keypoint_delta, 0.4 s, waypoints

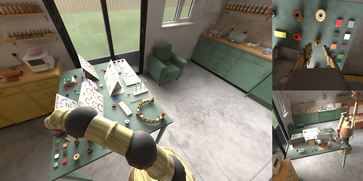R -511 853 285, 0 100 0, -84 0 -54, 44. Base. Camera 949, 1 72 70, 100 -1 0

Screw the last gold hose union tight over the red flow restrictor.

R502519499498500501498500501 B500500500
